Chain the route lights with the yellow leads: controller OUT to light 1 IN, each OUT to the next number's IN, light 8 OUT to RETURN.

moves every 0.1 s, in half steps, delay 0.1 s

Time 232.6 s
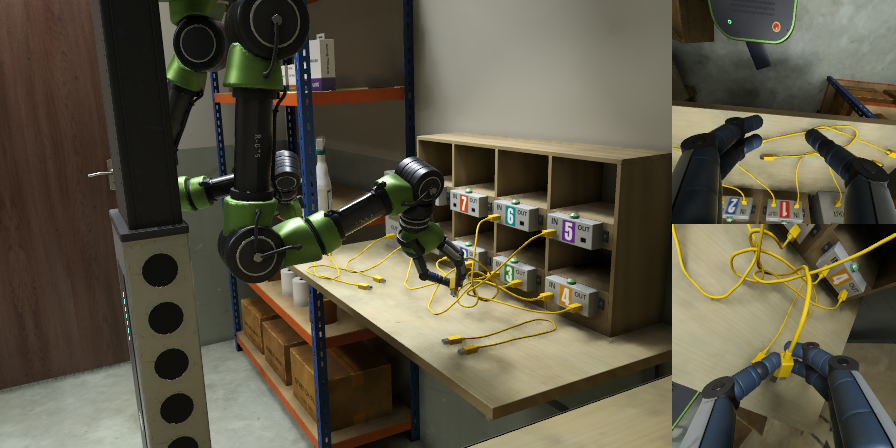C513 R556599537560580508577446467003t500490643i512509646m488511647e459567496 L471602620523597510458501591046t500532646i512469647m488469646e380556604

R560478491451448434500t500525486i500479489m500477488
R561478488459440438500t500526485m500475488
R564474485465428449500
R571474482475418466500
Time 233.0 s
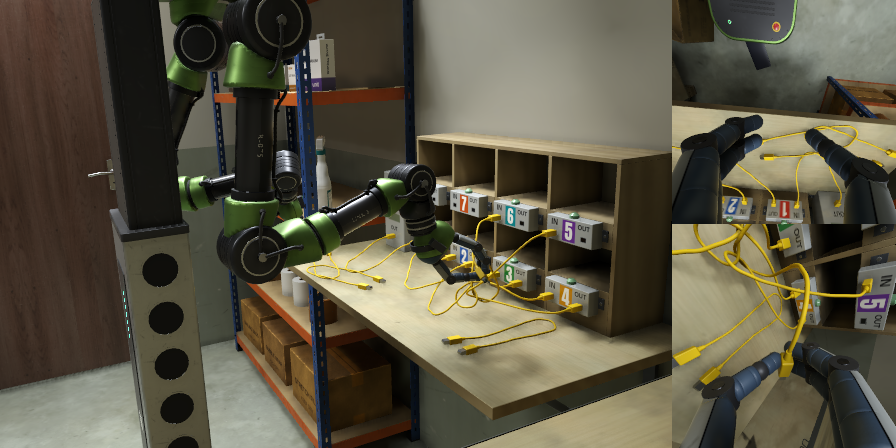C513 R568594535581558509557418511003t500490643i512509646m488511647e457566493 L471602620523597510458501591046t500532646i512469647m488469646e380556604

R576474481488410484500
R577474480505408494500t500525486m500477488
R576474481522408496500t500520490i500484492m500481491
R571476482538412492500t500518491i500485493m500482492
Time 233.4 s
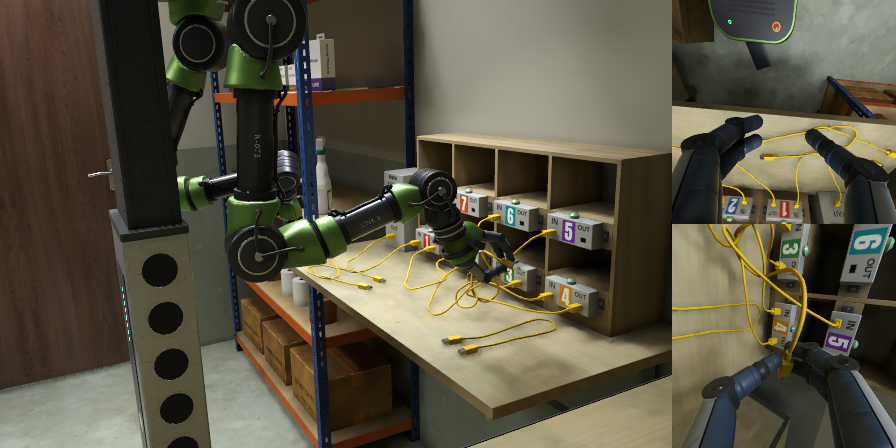C513 R580590533575549545531414542003t500490643i512509646m488511647e462567499 L471602620523597510458501591046t500532646i512469647m488469646e380556604

R567478483551418485500
R565478484559422482500
R567480486564426483500
R566482491561434488500
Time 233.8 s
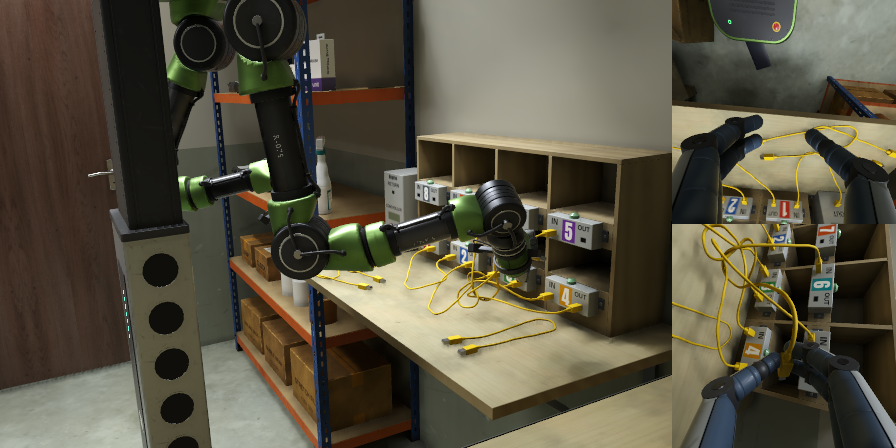C513 R592586532544527586506404527004t500489643i512509646m488511647e484567499 L471602620523597510458501591046t500532646i512469647m488469646e380556604

R566486499554444492500t500521489i500483491m500480490
R565488507542456496500t500524487i500481490m500478489
R562492517529470499500t500526484i500478488m500476487
R550494520517484500500t500526485
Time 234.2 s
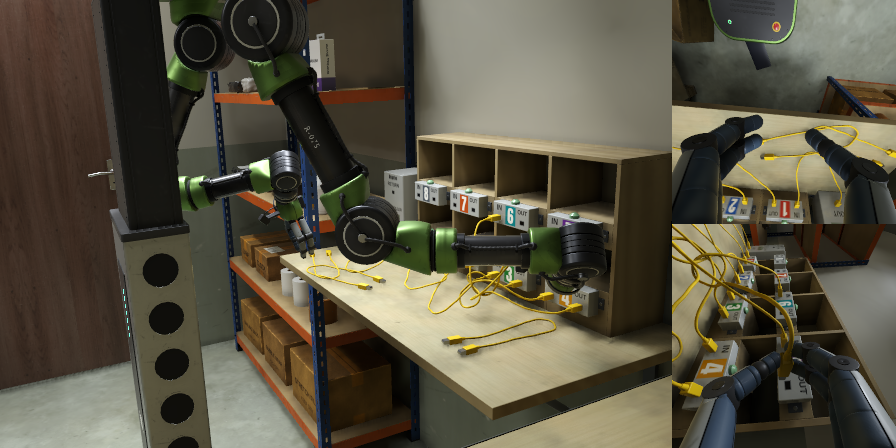C513 R603583531510493599496400493003t500490643i512509646m488511647e512557492 L471602619523597510458501591046t500532646i512469647m488469646e380556604

Ri500479489
R509498508502498499500
Rt500522488i500482491m500479490
Rt500518491i500485493m500482492
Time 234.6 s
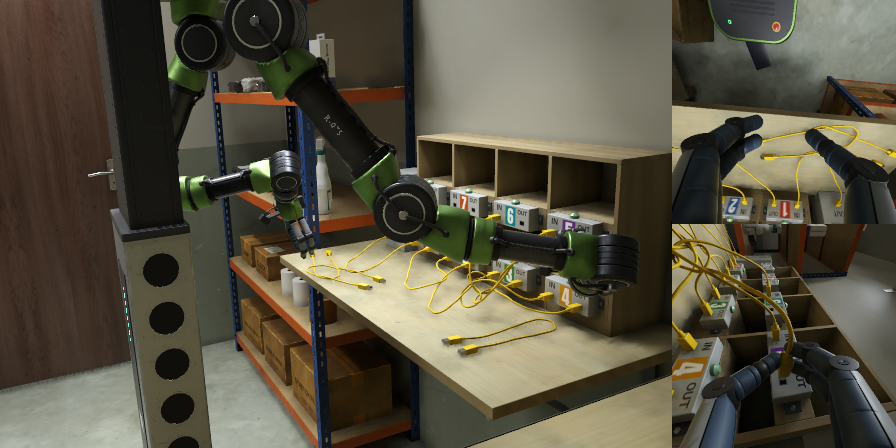C513 R609582533503485599496401485003t500490643i512509646m488511647e525550490 L471602619523597510458501591046t500532646i512469647m488469646e380556604

R497500500498500501500
hold
hold
hold
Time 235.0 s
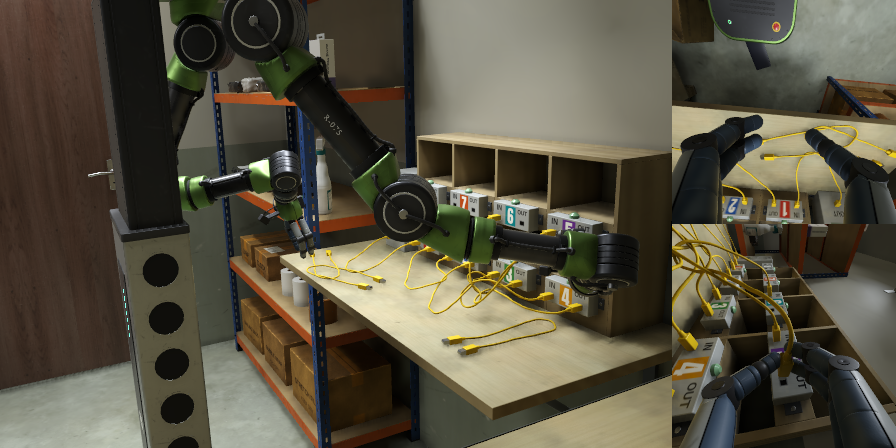C513 R609582533503485599496401486003t500489643i512509646m488511647e525550491 L471602619523597510458501591046t500532646i512469647m488469646e380556604

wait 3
R498496501
R497496502
hold
R496496501
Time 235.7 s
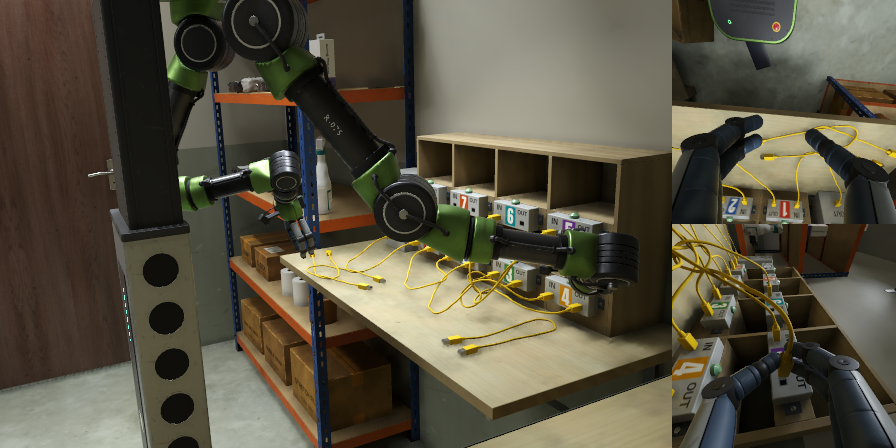C513 R609582534503486599496401486003t500489643i512509646m488511647e525550491 L471602619523597510458501591046t500532646i512469647m488469646e380556604

hold
hold
R505502504504500485500
R510504507506500471500
R516504511507500470500
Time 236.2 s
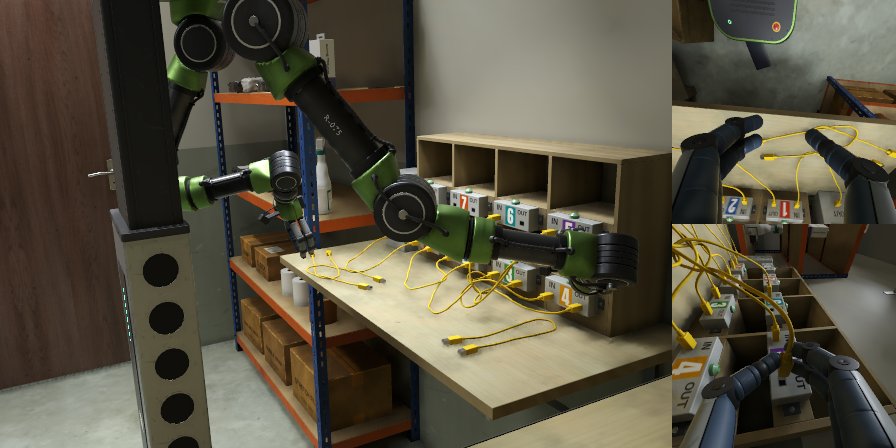C513 R610582534502485599493401485003t500489643i512509646m488511647e525550491 L471602619523597510458501591046t500532646i512469647m488469646e380556604

R513502511
R513500511501502492500
R512498509
R510498507
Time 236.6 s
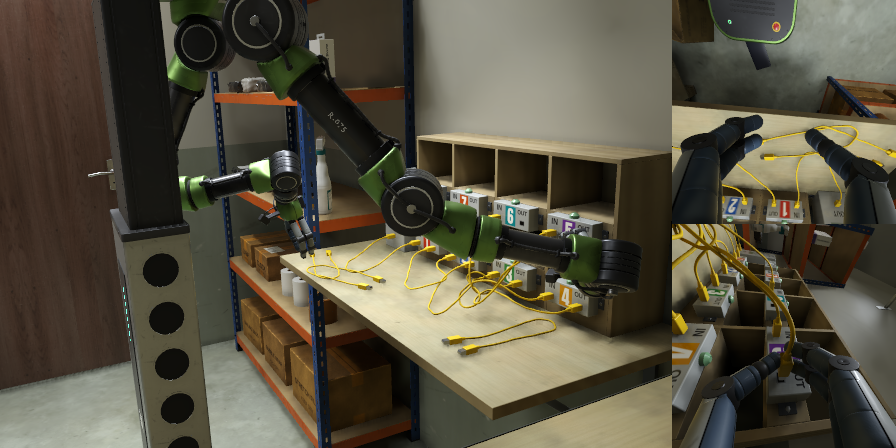C513 R612583535500482598482403482003t500489643i512509646m488511647e528547491 L471602619523597510458501591046t500532646i512469647m488469646e380556604

R509498506
Rt500520490i500484492m500481491
Rt500522488i500482491m500479490
Rt500525486i500479489m500477488
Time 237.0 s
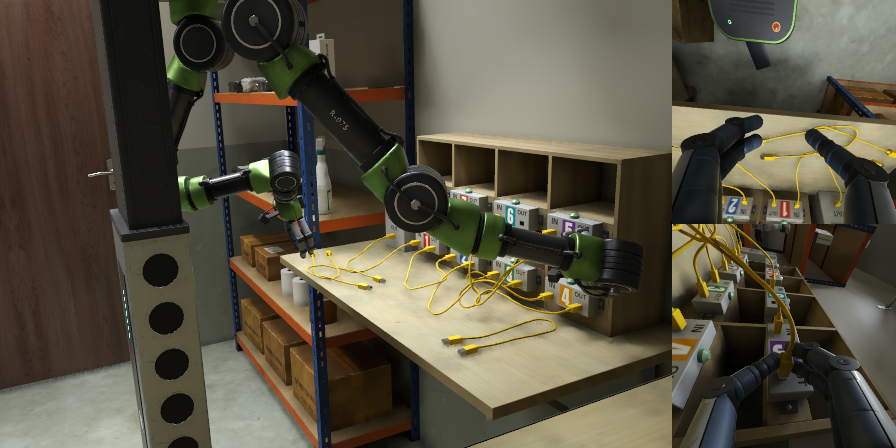C513 R614583536501482598481403483003t500490643i512509646m488511647e530546491 L471602619523597510458501591046t500532646i512469647m488469646e380556604

Rt500526485i500478489m500476488
hold
hold
R505496504
R509496506
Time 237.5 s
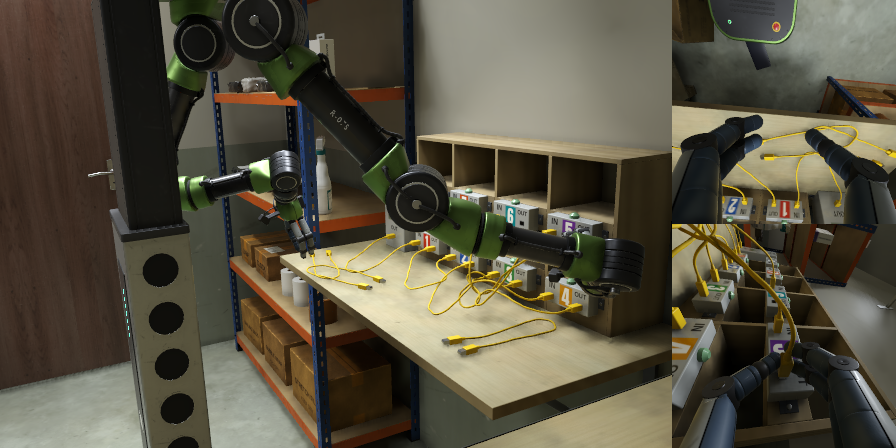C513 R614583536501482598481403483003t500490643i512509646m488511647e530546491 L471602619523597510458501591046t500532646i512469647m488469646e380556604

R513496508
R517496510
R520496510
R521496512
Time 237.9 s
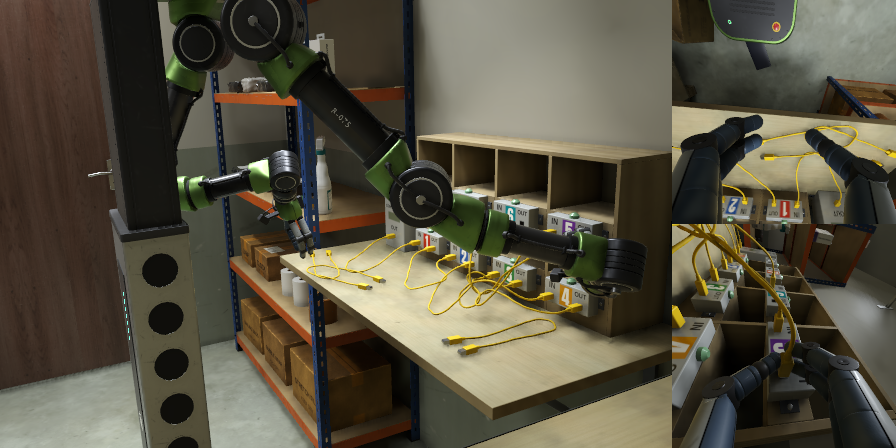C513 R615583537500482598481403483003t500490643i512509646m488511647e533544491 L471602619523597510458501591046t500532646i512469647m488469646e380556604

hold
R513496508
hold
hold
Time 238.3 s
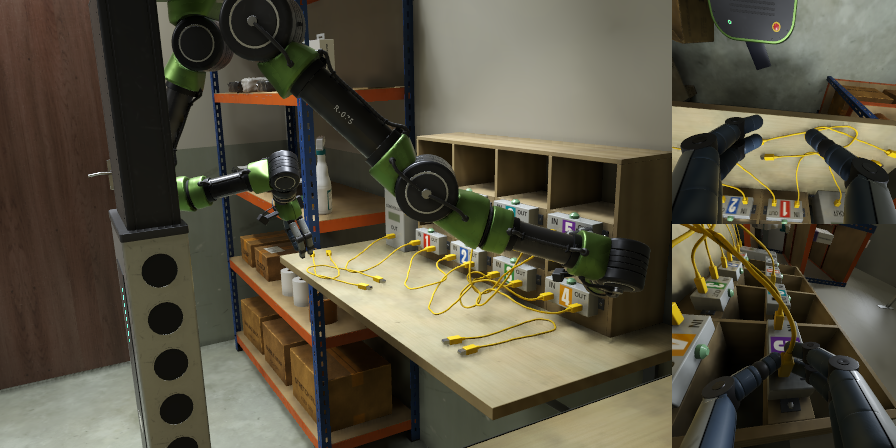C513 R616583537500482598481403482003t500490643i512509646m488511647e535542491 L470601619524597510458501591046t500532646i512469647m488469646e380556604

hold
R505496504t500521488i500482491m500479490
R498496501t500505497i500497497m500495496
R497496500t500485501i500515500m500513499
R497496500500500500500t500478502i500520501m500519500
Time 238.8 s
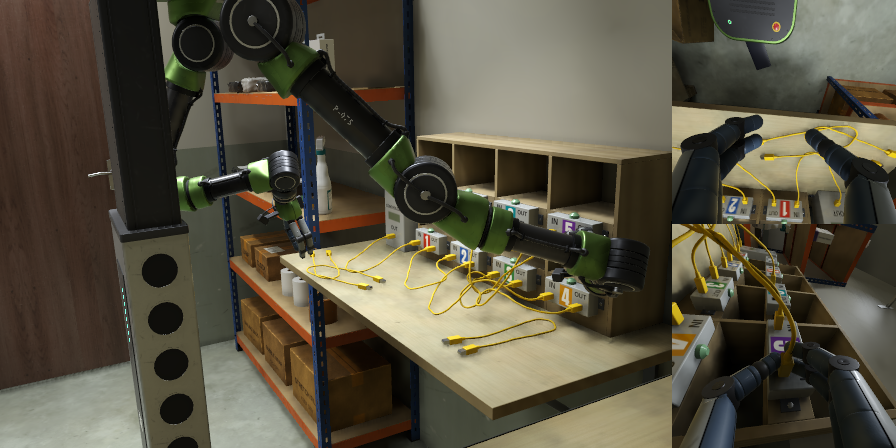C513 R616583537500482598481403483003t500490643i512509646m488512647e534543491 L471602619524597510458501591046t500532646i512469647m488469646e380556604

Rt500476503i500524502m500520501
R494498495t500488502m500512501
R491500484t500497500i500506500m500504500
R490500473t500501500i500500499
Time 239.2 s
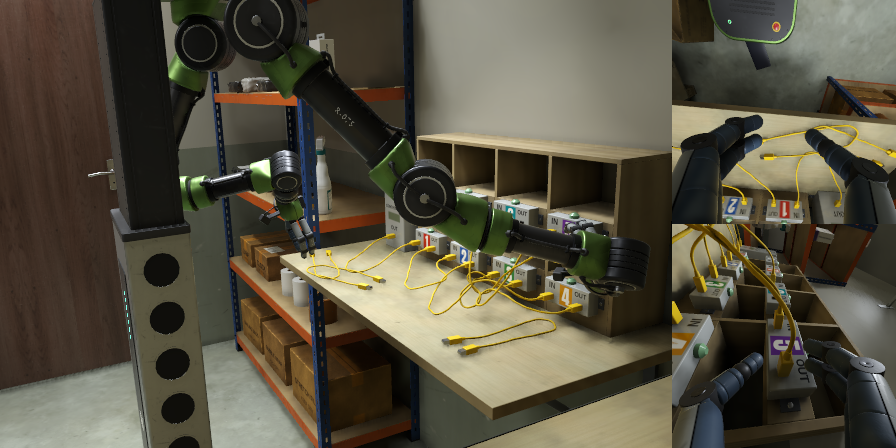C513 R616583537500482598481403483047t500467646i512531647m488531647e533544491 L471602620523597510458501591046t500532646i512469647m488469646e380556604

R490496463i500498500
R489490458
R486474461
R481458464
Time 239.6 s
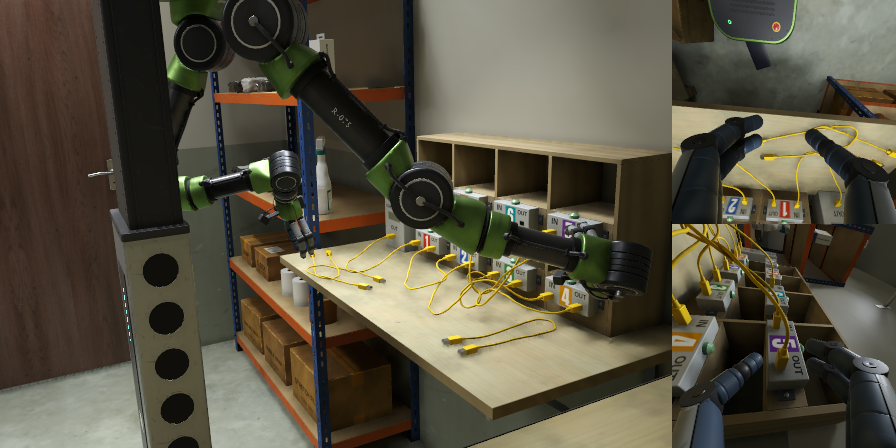C513 R615583531501482598481403483046t500468646i512531646m488531646e532544489 L471602619523597510458501591046t500532646i512469647m488469646e380556604

R473446473497502500500
R463444477494508502500
R453452483482518506500
R444462484472530509500
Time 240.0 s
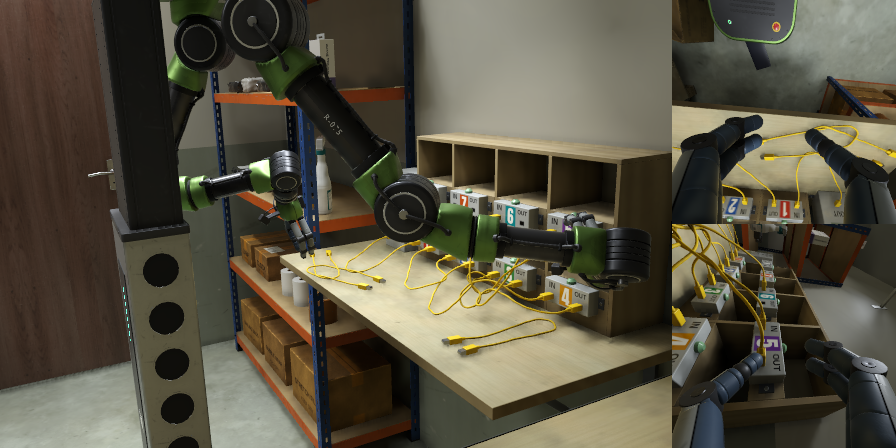C513 R611575526502484599481403485046t500468646i512531647m488531646e524550488 L471602619523597510458501591046t500532646i512469647m488469646e380556604

R439478488461544514500
R437494492451556521500
R439512498449566528500
R440524499448572531500
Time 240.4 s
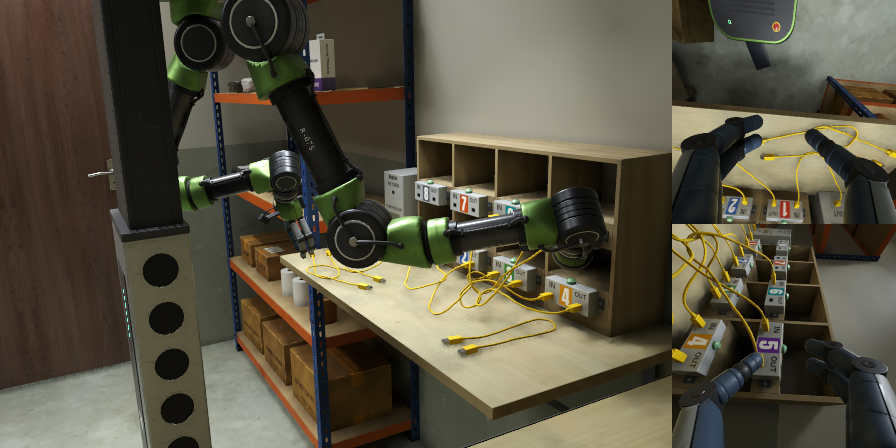C513 R602572524526507596489401510046t500468646i512531647m488531646e503561492 L471602619523597510458501591046t500532646i512469647m488469646e380556604

R441534501454578532500
R438540501461584528500
R436544500475588526500
R434546499490590527500
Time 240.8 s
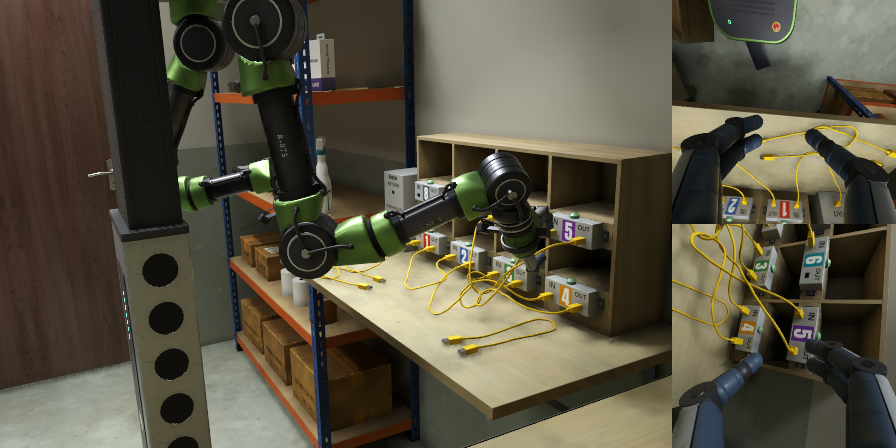C513 R593578523559540570519409536046t500468646i512531647m488531646e482567499 L471602620523597510458501591046t500532646i512469647m488469646e380556604

R435546496508588531500
R438548496525584541500
R441548494537574550500
R446546495544562560500
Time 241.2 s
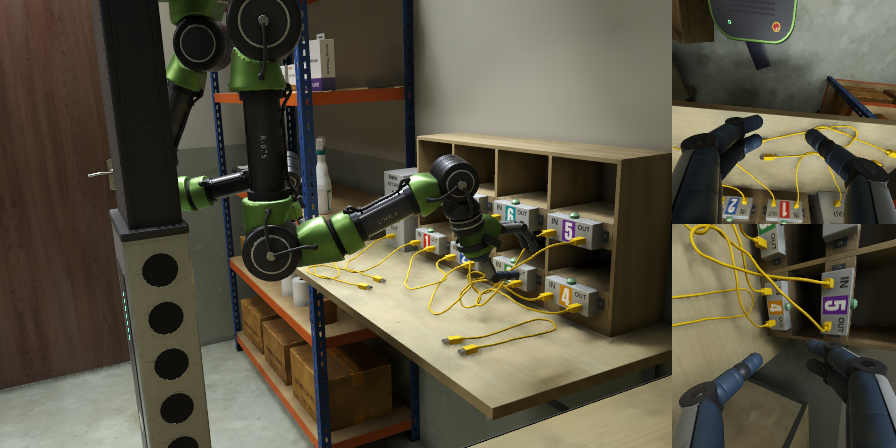C513 R582586522578553533550415517046t500468646i512531647m488531646e466567500 L471602620523597510458501591046t500532646i512469647m488469646e380556604

R448544494551556559500
R446546495554560550500
R441550494552568541500
R439550495546574538500
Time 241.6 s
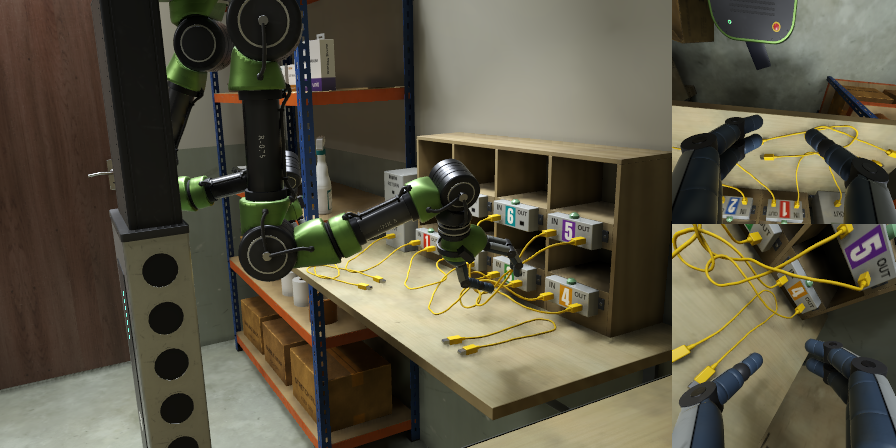C513 R573595521568569523573438472046t500468646i512531647m488531646e465567500 L471602620523597510458501591046t500532646i512469647m488469646e380556604

R439548495539578543500
R443546497530578550500
R450542497519574556500
R462536498508562558500
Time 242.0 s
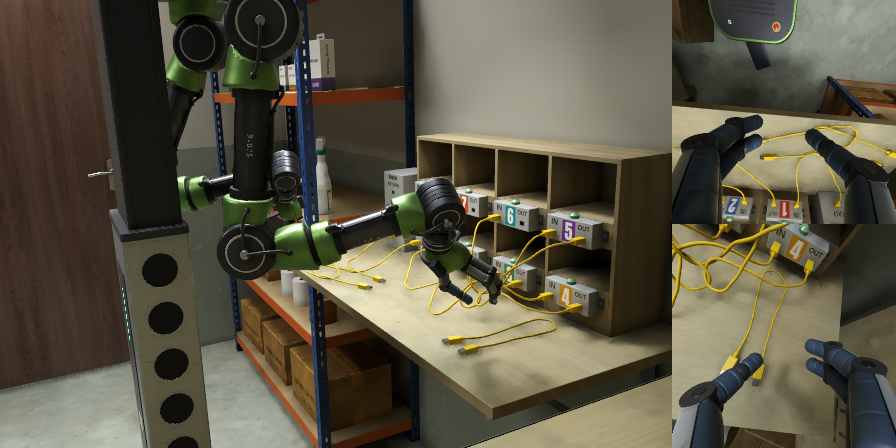C513 R564602521560578515564463433046t500468646i512531647m488531646e456566500 L471602620523597510458501591046t500532646i512469647m488469646e380556604

R472526499499548556500
R482516499494534549500
R489508498493522538500
hold
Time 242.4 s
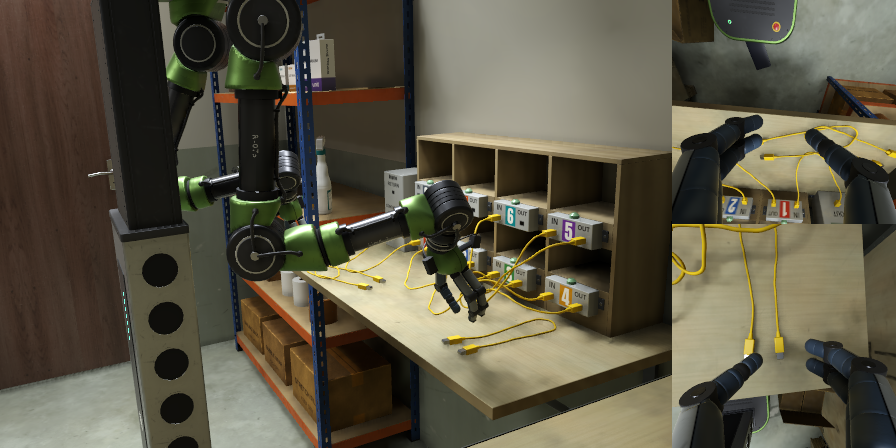C513 R556609520531595500543486411046t500468646i512531647m488531646e461567500 L471602620523597510458501591046t500532646i512469647m488469646e380556604

hold
R497500500
hold
hold
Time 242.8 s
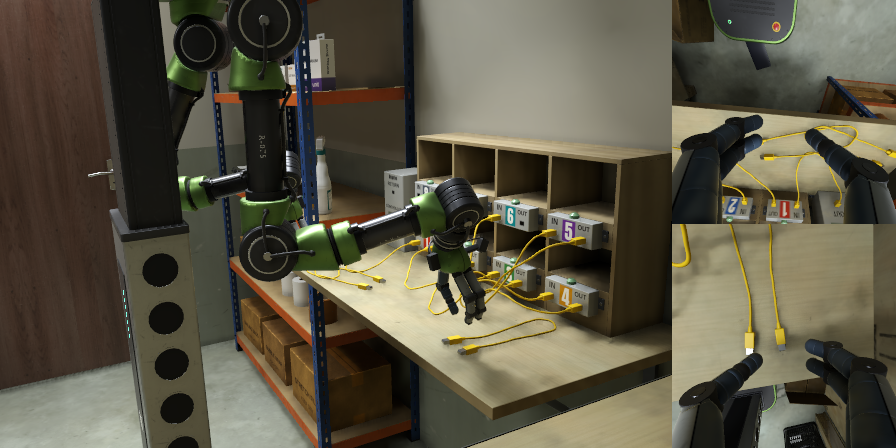C513 R556610520522598497539488409046t500468646i512531647m488531646e465567500 L471602620523597510458501591046t500532646i512469647m488469646e380556604

hold
hold
R502502499
hold
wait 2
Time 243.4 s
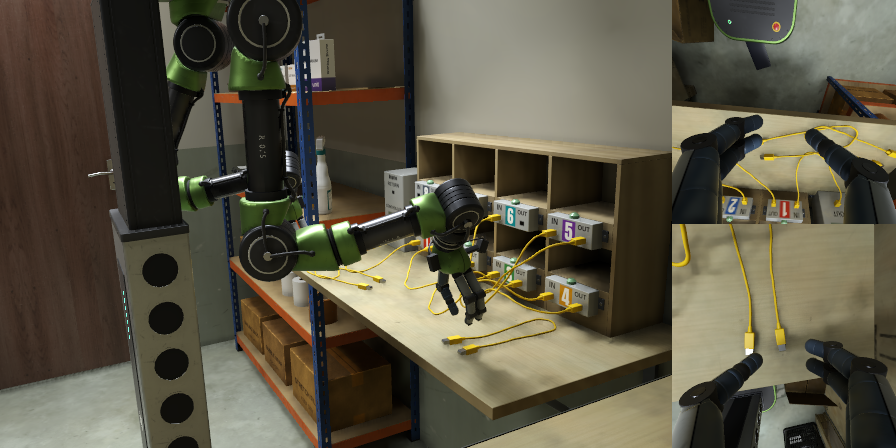C513 R556610520522597497539488409046t500468646i512531647m488531646e465567500 L471602620523597510458501591046t500532646i512469647m488469646e380556604

hold
R499490498e500492500 L499492498e500492500
R499476498e500476500 L499476498e500476500
R499456498e500460500 L500456500e500460500
R498442501e500450500 L498440501e502450499
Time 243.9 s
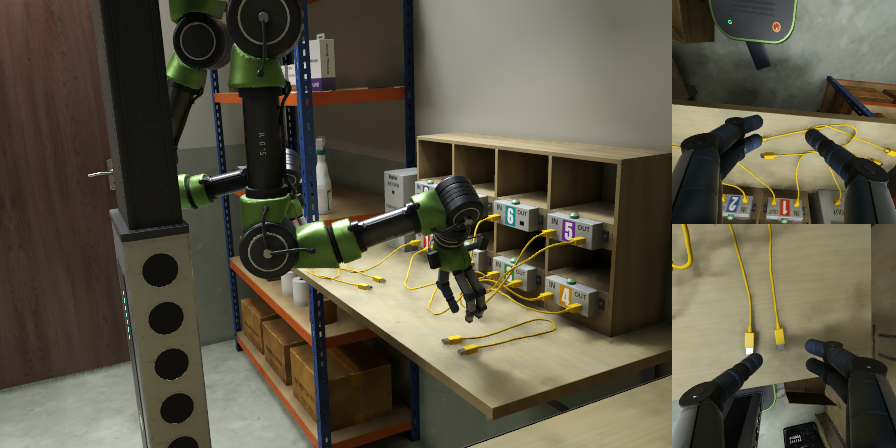C513 R556608520522597497539488409046t500468646i512531647m488531646e466566500 L471599619523597510458501591046t500532646i512469647m488469646e380555604

R498436501e502448499 L497436500e502448499
R498440501e502448499 L497440500e500448500
R499444498e500448500 L499446498e500448500
R499448498e500448500 L500448500e500448500
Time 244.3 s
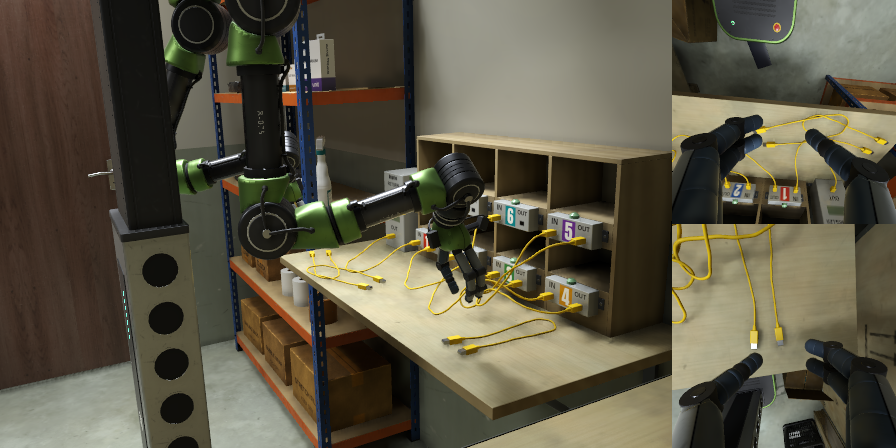C513 R556597520522597497540488409046t500468646i512531647m488531646e466557500 L471589620523597510458501591046t500532646i512469647m488469646e380546604

R499456498e498448501 L500456500e500448500
R500470500e497458500 L499470498e498458501
hold
R497496500
